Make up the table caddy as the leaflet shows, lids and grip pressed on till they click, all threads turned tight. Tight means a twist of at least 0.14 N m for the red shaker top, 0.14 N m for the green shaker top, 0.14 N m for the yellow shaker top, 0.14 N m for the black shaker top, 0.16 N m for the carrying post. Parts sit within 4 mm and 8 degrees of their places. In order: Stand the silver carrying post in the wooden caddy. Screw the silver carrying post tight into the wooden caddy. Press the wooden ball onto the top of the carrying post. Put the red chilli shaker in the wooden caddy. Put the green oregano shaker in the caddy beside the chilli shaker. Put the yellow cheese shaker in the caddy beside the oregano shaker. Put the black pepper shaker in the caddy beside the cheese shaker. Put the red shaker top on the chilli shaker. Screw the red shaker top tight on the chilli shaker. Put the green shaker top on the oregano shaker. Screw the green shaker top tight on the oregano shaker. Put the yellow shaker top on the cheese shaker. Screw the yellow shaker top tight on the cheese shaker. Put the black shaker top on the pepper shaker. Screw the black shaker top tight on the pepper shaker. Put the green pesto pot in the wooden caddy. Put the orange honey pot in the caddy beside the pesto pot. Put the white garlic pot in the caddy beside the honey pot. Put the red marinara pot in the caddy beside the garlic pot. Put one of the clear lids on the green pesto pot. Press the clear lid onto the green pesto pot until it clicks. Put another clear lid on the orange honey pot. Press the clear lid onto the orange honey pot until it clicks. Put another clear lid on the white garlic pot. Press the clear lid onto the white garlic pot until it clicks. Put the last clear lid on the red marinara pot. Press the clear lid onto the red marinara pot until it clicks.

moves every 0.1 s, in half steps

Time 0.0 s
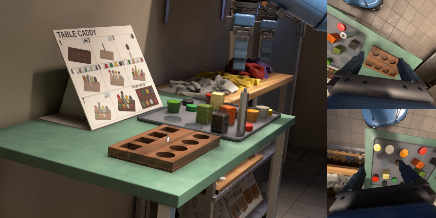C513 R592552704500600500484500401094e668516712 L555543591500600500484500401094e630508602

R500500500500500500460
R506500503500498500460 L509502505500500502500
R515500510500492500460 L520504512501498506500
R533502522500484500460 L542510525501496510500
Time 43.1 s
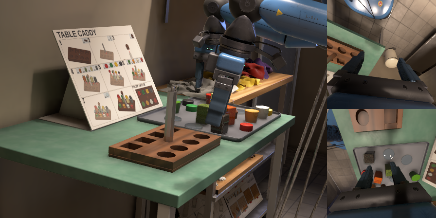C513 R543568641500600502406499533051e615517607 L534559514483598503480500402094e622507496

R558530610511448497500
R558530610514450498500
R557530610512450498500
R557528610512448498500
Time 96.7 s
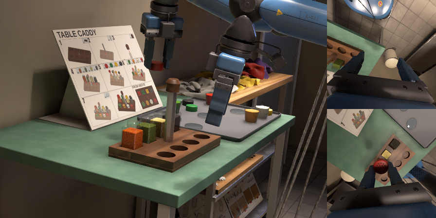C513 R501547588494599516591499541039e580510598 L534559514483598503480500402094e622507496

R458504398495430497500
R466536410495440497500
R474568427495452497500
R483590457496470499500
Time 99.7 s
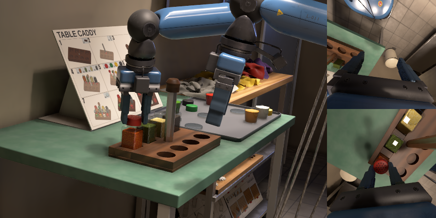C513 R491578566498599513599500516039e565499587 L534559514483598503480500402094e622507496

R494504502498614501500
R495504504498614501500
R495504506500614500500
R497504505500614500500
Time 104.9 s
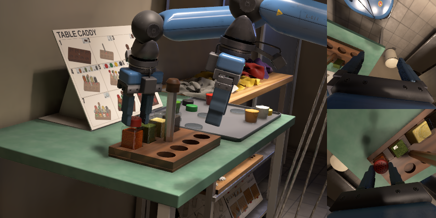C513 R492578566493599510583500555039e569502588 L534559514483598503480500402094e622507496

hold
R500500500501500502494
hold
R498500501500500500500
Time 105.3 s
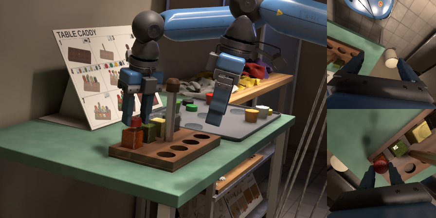C513 R492578566493599511583500555039e569503588 L534559514483598503480500402094e622507496

hold
hold
R498500501501548502500
R496500499501598502500
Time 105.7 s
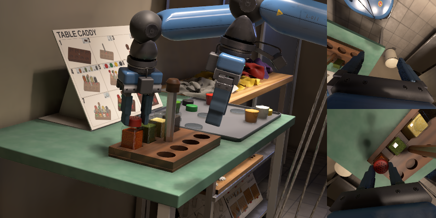C513 R492578566496599512595500532039e567501588 L534559514483598503480500402094e622507496

R494500500500614500500
R494502502500614500500
R494502502501614502500
R495502504501614502500
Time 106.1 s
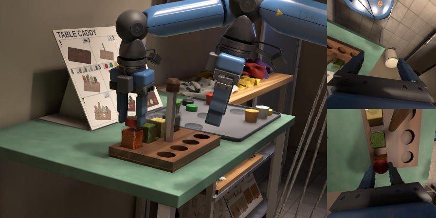C513 R490579566507599511585500448039e558494585 L534559514483598503480500402094e622507496

R495502506501614502500
R498502507501614502500
R498502507501614502500
R500502506501614502500
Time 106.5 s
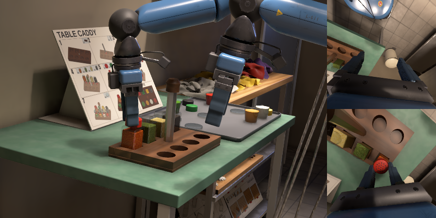C513 R490579567512599501515500401039e554491587 L534559514483598503480500402094e622507496

R500502508502614501500
R502502508502614499500
R504502507500616500500
R506502506502614499500
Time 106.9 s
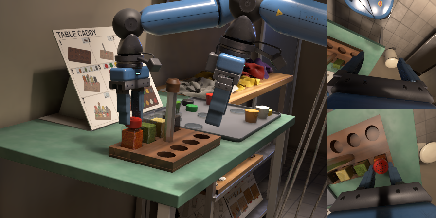C513 R490579568509599491433499426039e558495592 L534559514483598503480500402094e622507496

R506502505502614499500
R507502504502614499500
R509502502502614499500
R508502500502614499500
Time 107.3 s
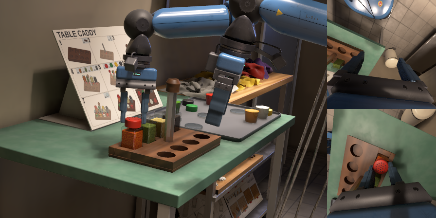C513 R491579569500599488400500493039e566502595 L534559514483598503480500402094e622507496

R508502498500614500500
R508502498500614500500
R505502496500612500500
R505502494500606500510
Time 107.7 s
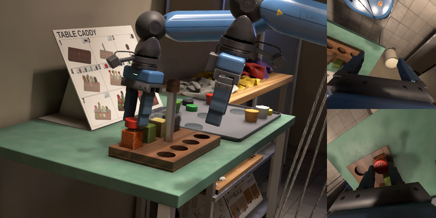C513 R492579568490599493437499577040e573506595 L534559514483598503480500402094e622507496

R503502497500570500508
R502500499500528500500
R500500500
hold
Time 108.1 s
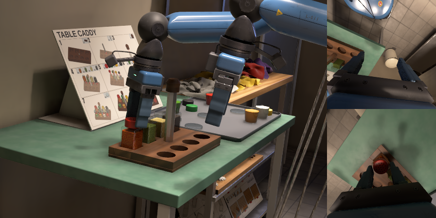C513 R493580568489599495455499589048e574507594 L534559514483598503480500402094e622507496

hold
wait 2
R500484500
R499468502498496501506
R498454520498486501500
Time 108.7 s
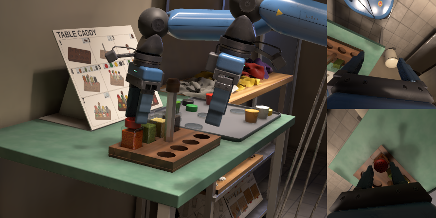C513 R492576568489599494454500589048e575507594 L534559514483598503480500402094e622507496

R498448542498472501500
R495466573499452502500
R490490597497436503500
R491502607496428501500
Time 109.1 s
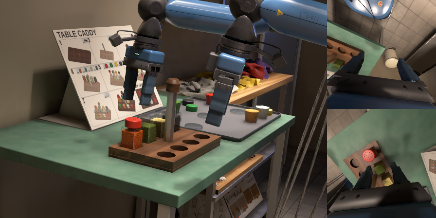C513 R491569583490599489427500568054e576509601 L534559514483598503480500402094e622507496

R493506609497426503500
R499508607495424504500
R505508605496424501500
R509508604496424501500
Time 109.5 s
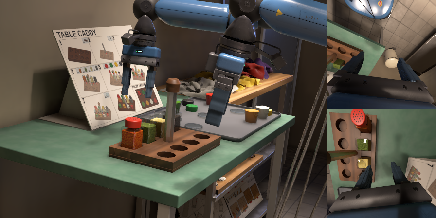C513 R491571607497598481401500517054e572507611 L534559514483598503480500402094e622507496

R512508601496422499500
R516510602498422499500
R523510602498422499500
R528510600498422499500
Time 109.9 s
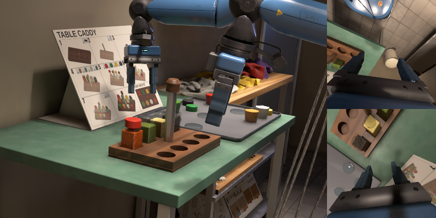C513 R495573630509597480409500459054e565501621 L534559514483598503480500402094e622507496

R532510597498422499500
R537510593498422499500
R541510592499422498500
R544512591499422498500
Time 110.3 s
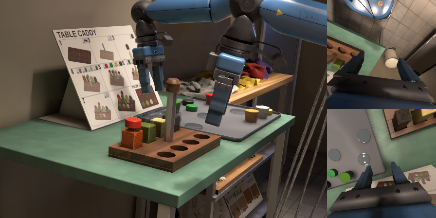C513 R501575649520597485441500419054e561496629 L534559514483598503480500402094e622507496

R548512590499424498500
R554512588501424498500
R558514587501422498500
R562514586501422498500
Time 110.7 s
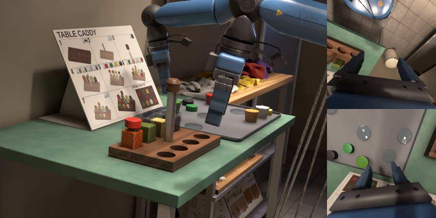C513 R514578671527596501504500400054e566498634 L534559514483598503480500402094e622507496

R561514584501424498500
R561514584501424498500
R560516582503426497500
R554524574504432499500
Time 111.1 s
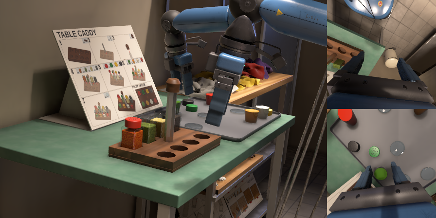C513 R528582690524596516557500418054e576504635 L534559514483598503480500402094e622507496

R544530562502442499500
R528532537502464499500
R511530515502486499500
R501520502
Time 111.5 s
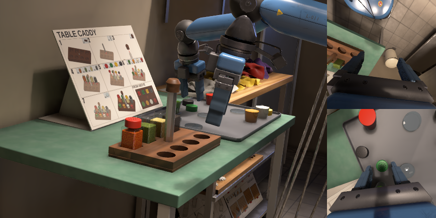C513 R535589699518596523578500438054e581505636 L534559514483598503480500402094e622507496

hold
hold
hold
hold
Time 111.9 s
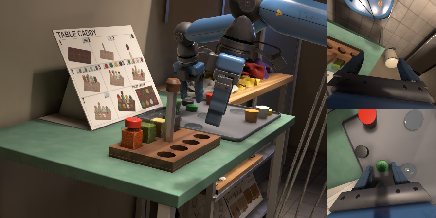C513 R534589699518596523578500438054e580505637 L534559514483598503480500402094e622507496

R499512498
R499528498
R499532498
R499530498498500501500
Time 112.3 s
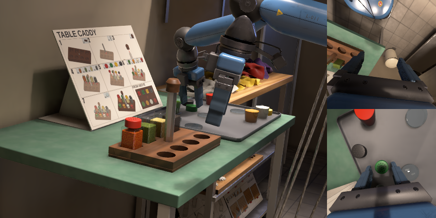C513 R534594699519596523578500438054e578503638 L534559514483598503480500402094e622507496

R498516501
R500504500
hold
hold
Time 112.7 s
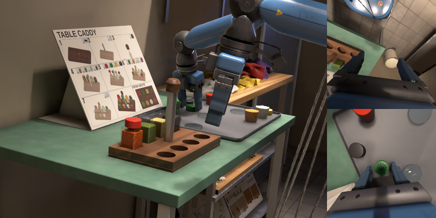C513 R534597699518596522578500438054e577502640 L534559514483598503480500402094e622507496

hold
R500500500500500500481
hold
hold
hold
